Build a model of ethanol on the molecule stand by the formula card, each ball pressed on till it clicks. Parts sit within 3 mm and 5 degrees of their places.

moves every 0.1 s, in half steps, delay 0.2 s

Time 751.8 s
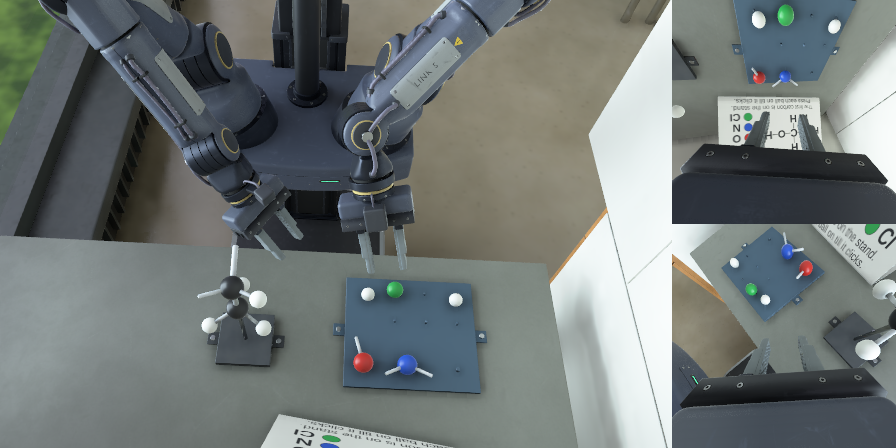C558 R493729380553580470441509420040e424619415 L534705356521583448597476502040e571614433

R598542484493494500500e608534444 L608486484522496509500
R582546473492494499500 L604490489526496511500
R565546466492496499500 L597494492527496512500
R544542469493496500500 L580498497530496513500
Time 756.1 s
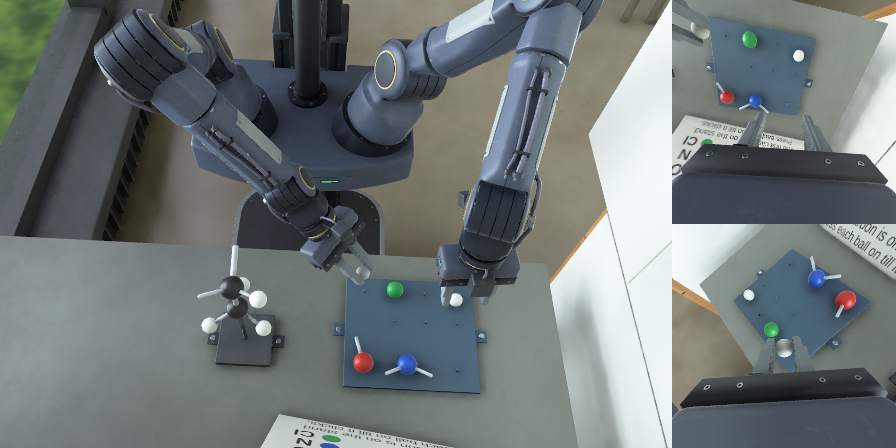C558 R520734372561574472438522424025e434628401 L555716346503600493600497504052e578625415

R442404499521512484500 L416556476502498503500
R438410491519512486500e422474576 L419556476e468546431
R432412483518512484500e428482574 L422558476504500502500
R425420477518512484500e440488570 L432556479504500502500
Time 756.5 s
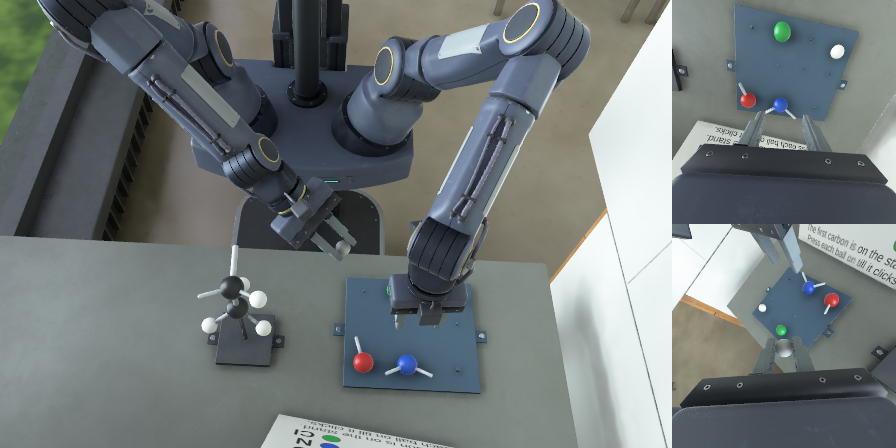C558 R509714372567570476435539435025e417620418 L538729341502600496600498505052e572634400

R421426472518512484500e454490562 L442554483
R419434466519514486500 L460548487501500502500
R417444460521514484500 L477540492502500503500
R414454452521514482500 L489528496
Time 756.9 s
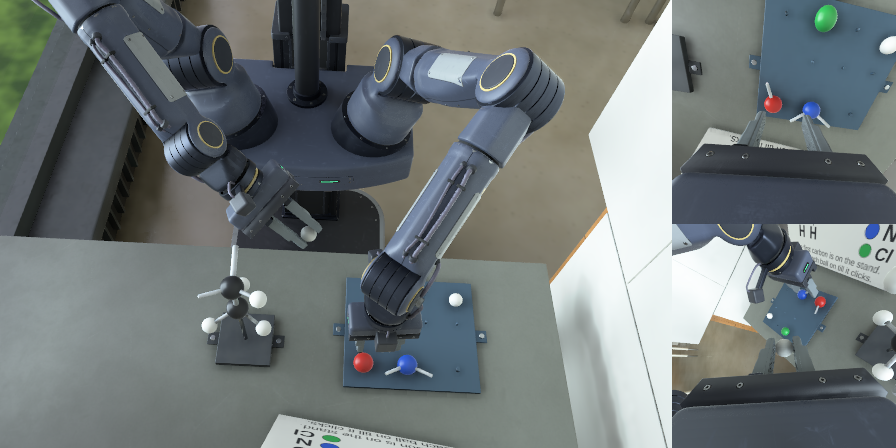C558 R493698367572566478435554447025e407617432 L524741336501600499600499505052e565642389

R413466448520514483500 L496516501
R411478445521514482500
R411492442523516480500
R417506440523518480500 L500498500
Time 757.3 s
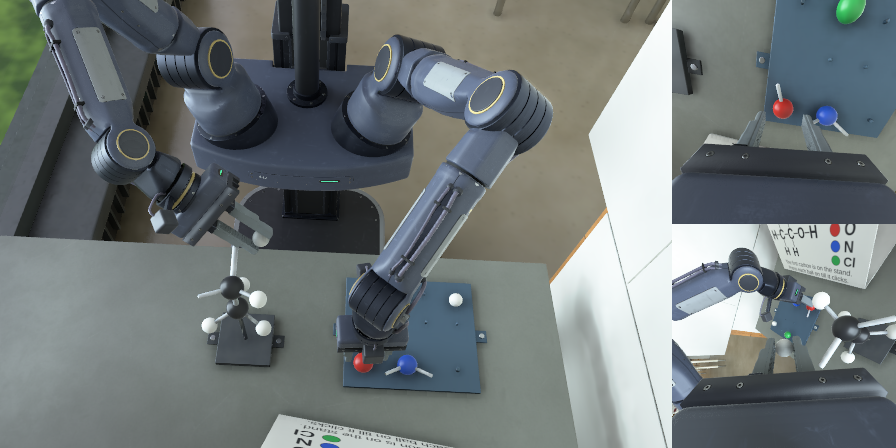C558 R475689356578559480438569463025e402619433 L522746335500600500600500505052e564645387

R424516440523518480500e465544454
R437526447524518479500
R449534456524518479500
R470532470524516482500
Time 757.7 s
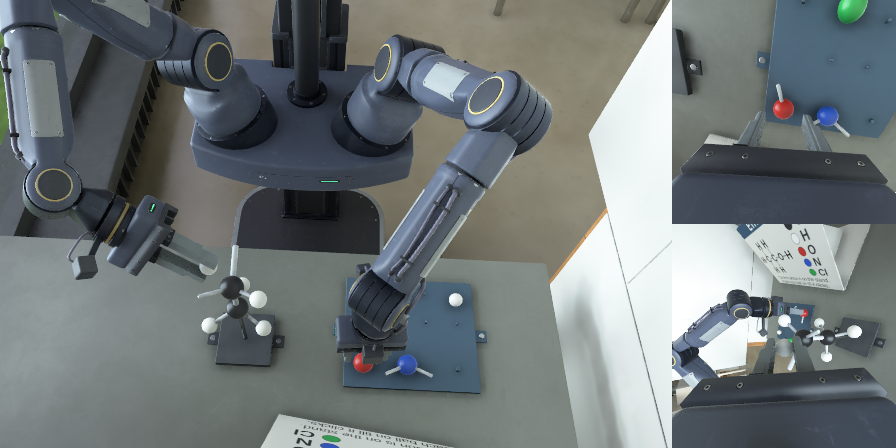C558 R457690343584551480446583484025e396627424 L522746335500600500600500505052e564645387

R484528482522516483500
R497520492515512486500
R502512499507508492500
R504504502503502498500
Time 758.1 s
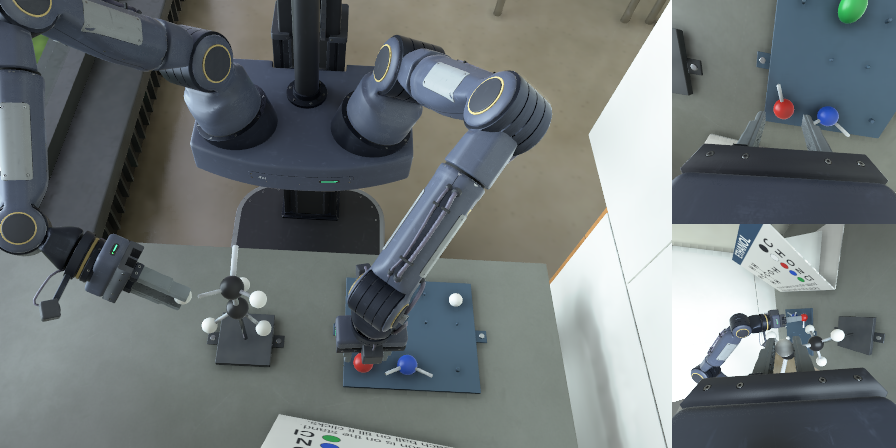C558 R451697337588543478457590505025e392634418 L522746335500600500600500505052e564645387

hold
hold
hold
hold
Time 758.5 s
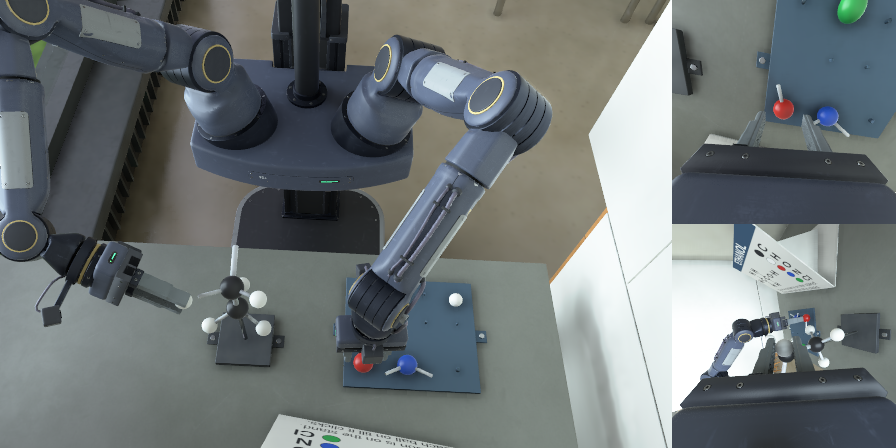C558 R452698337588541477459591508025e392634418 L522746335500600500600500505052e564645387

hold
R502498503
hold
R502498503
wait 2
R508500504 L501512502
R513504508 L501528502
R516504508 L500542503
R514504509 L500546503
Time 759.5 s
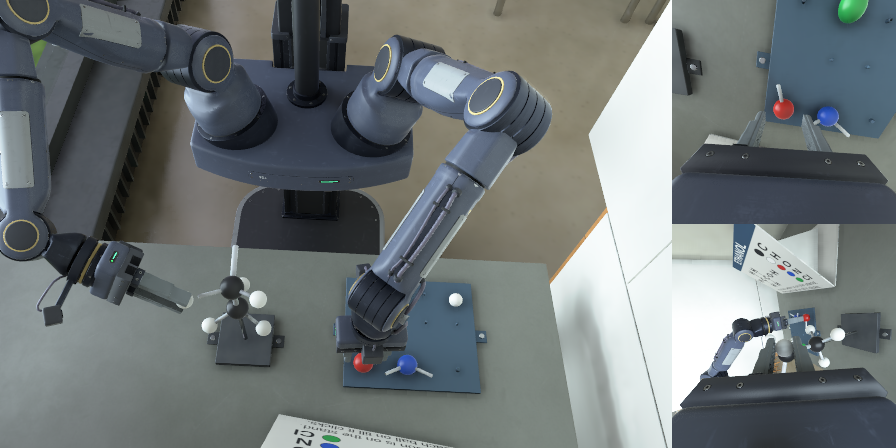C558 R453699337588541477459591508025e392634418 L522748335500600500600500505052e563647386

R518506511 L500536503
R521506512 L501520502
R522506513 L501510502
R522506513 L501502502
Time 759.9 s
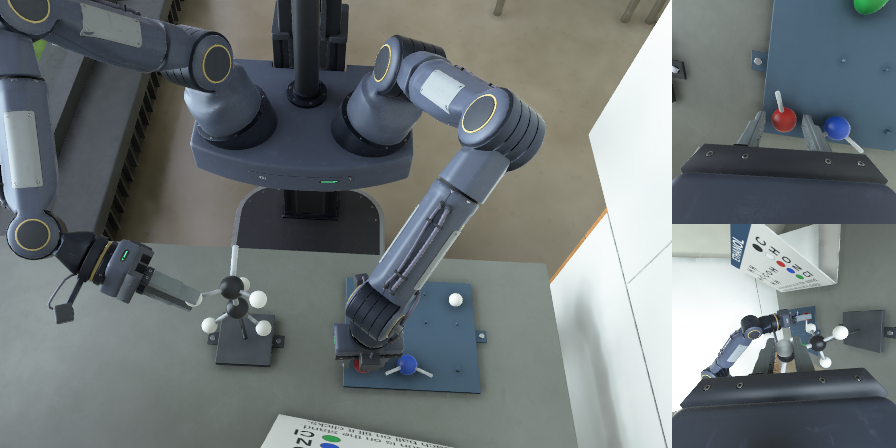C558 R456700339588541477459591508025e393634418 L521756335500600500600500505052e562651383

R524506515
R522506513
hold
hold
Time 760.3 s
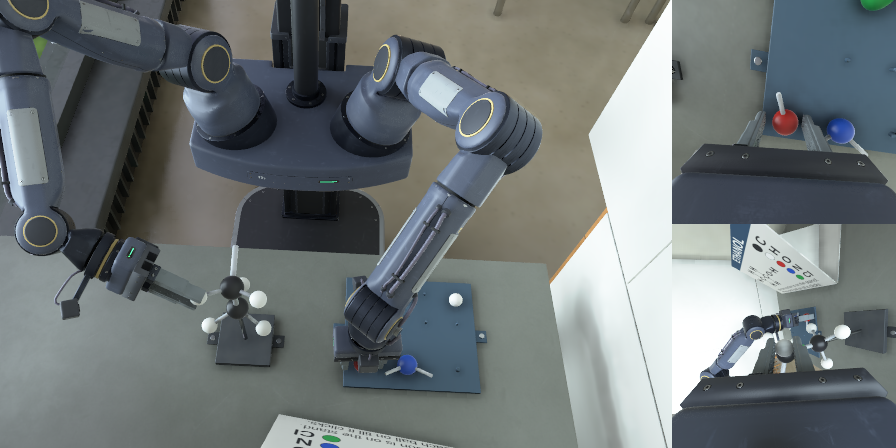C558 R456700339588541475460591508025e393633419 L521757335500600500600500505052e562651383

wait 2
L504498502
hold
L504498502
hold
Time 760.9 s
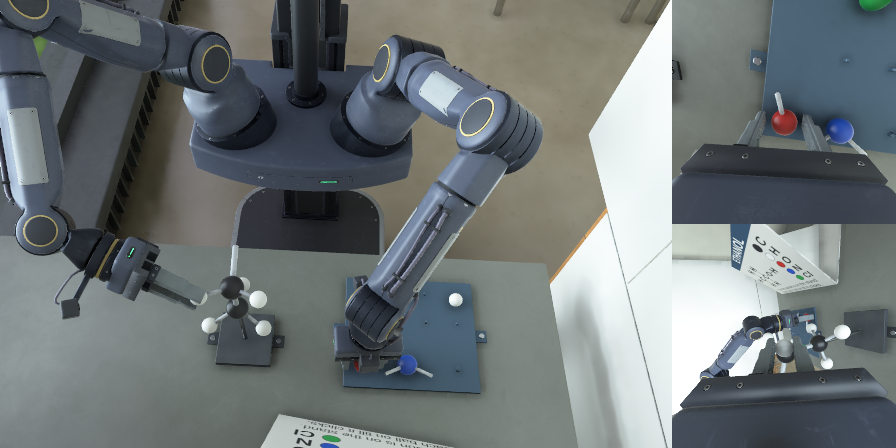C558 R456700339588541475459591508025e393633419 L522757335500600500600500505052e562651383

hold
R509500506
R498496501
R496494498
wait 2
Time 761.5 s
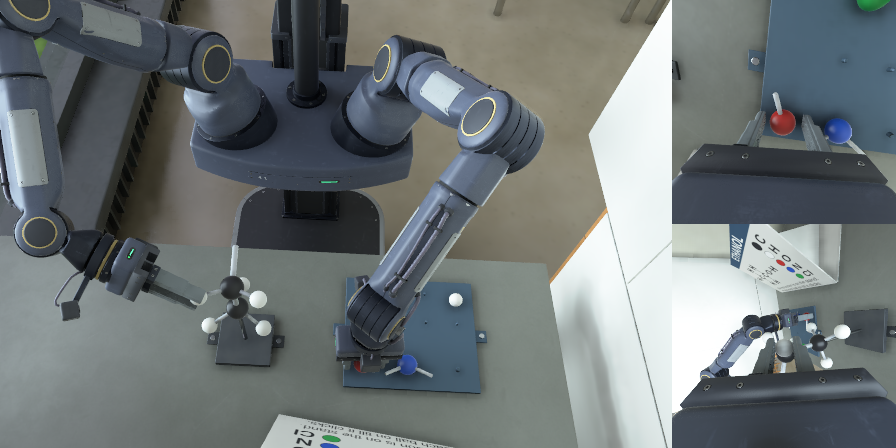C558 R456700339588542477459591508025e393634418 L522757335500600500600500505052e563651383

hold
R497494500500502500516 L501500502500500500460
L501500502500500500460
L501500502500500500460
hold
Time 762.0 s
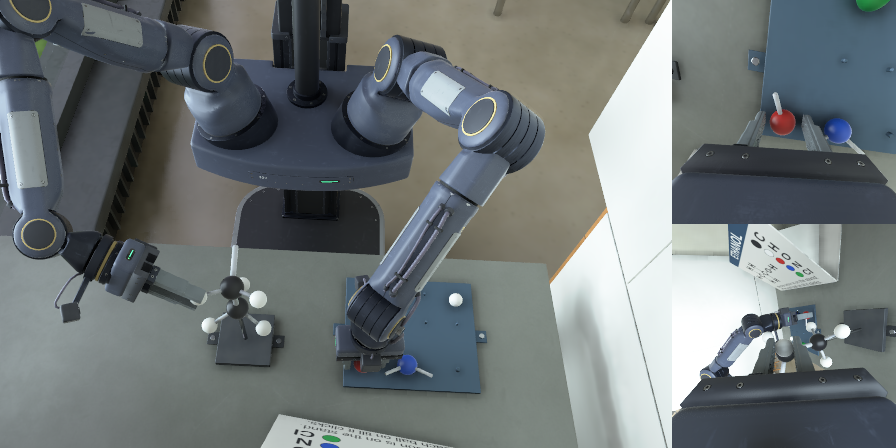C558 R456700339588542478459591508025e393633418 L522757335500600500600500505052e562651383

hold
L501498502500500500460
L501498502500500500490
R501500502 L501498502500500500490
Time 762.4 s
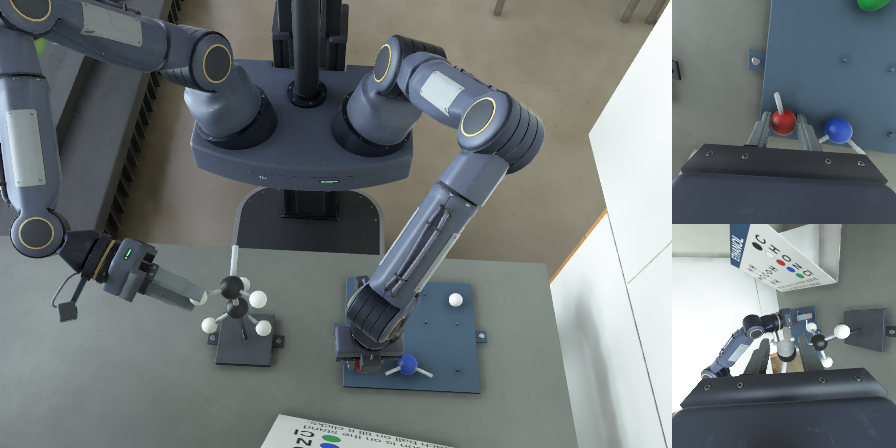C558 R456700339588542477459591508041e393633418 L522757335500600500600500505034e562651383

L501498502500500500490
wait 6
L500500503
hold
hold
R492496503498500501500 L500494503498502497500
R482490503497498502500 L500486503494506495500
R464480512492496506500 L499476506490514490500
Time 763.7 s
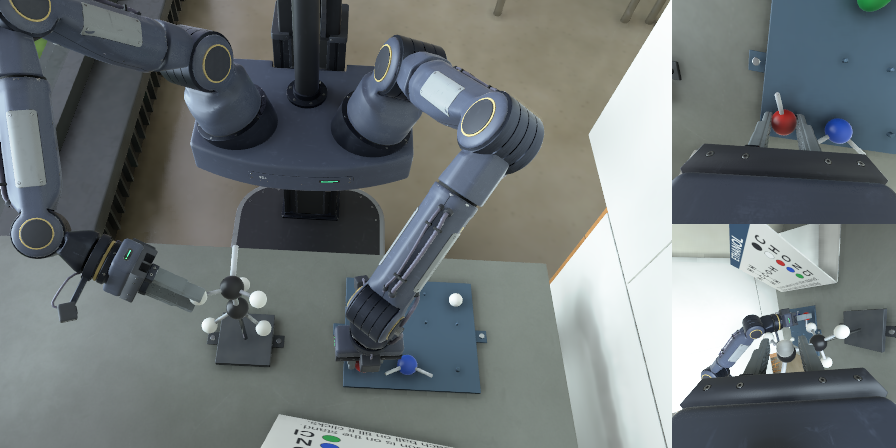C558 R456700339588542477459591508041e393633418 L522757335500600500600500505034e562650383

R450472520488494511500 L497470510486520488500
R440458530484490515500 L492466513482524483500
R438444537482488519500 L487462520481526482500e472458523
R443440543482488519500 L481460524480528480500e469456526
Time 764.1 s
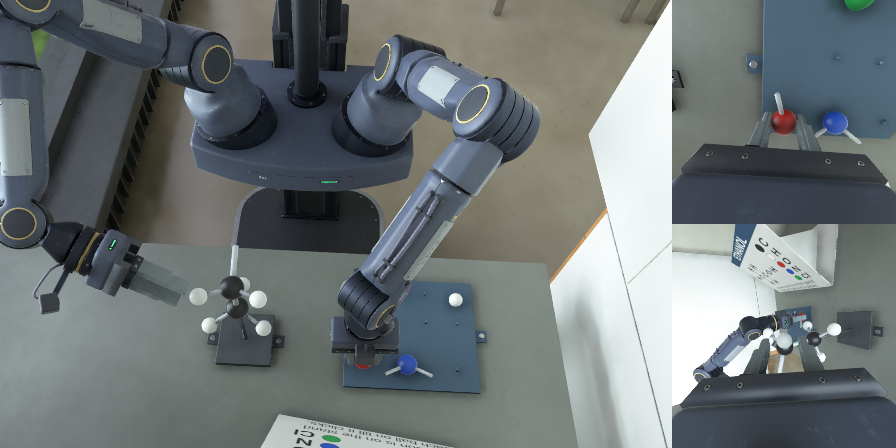C558 R447696342586545477454589501041e393629425 L521752336507599491600492494034e558643387

R453442543483490518500 L476456528478528481500
R465456534487492512500 L467452533478528481500
R478472524492494509500 L459448536480528480500
R491488512496496505500 L453448538481526482500
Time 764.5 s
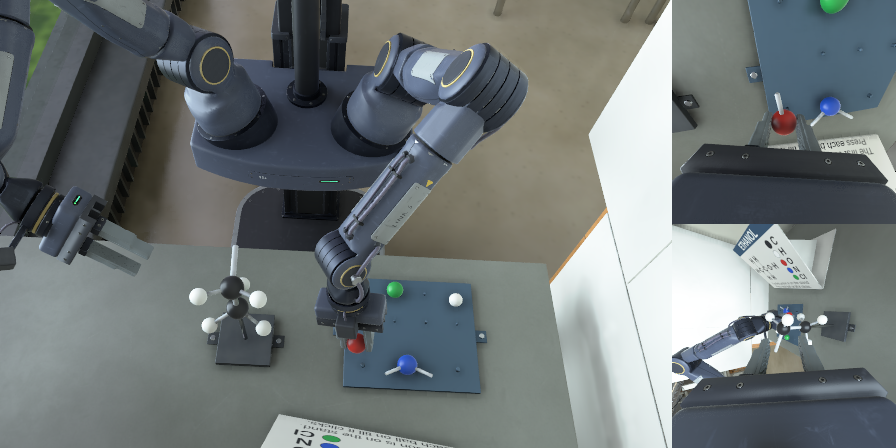C558 R435684350581553477443581486041e396621436 L516744341517595473594476476034e550633393

L447442540480528480500
L446440541481526482500
L438438544481528482500
L435436544478528481500
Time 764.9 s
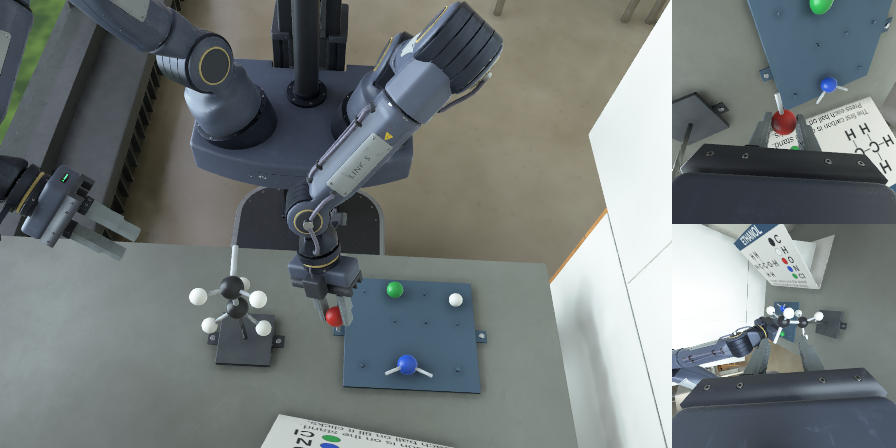C558 R433681352580555478441579482041e397621437 L506732349523587456583459463034e541625401

L436438541478526481500
L433436541478528481500
L437440540481526482500e465488527
L441442537481526482500
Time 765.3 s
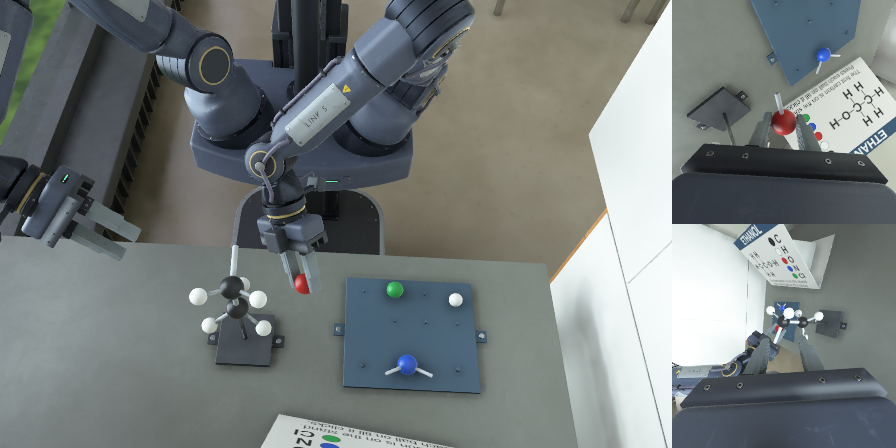C558 R433682352580555478441579482041e397621437 L492719358524575439568442455034e531620409

L443446533480528480500
L448450527478528481500
L455456524480528483500
L462462519480528483500
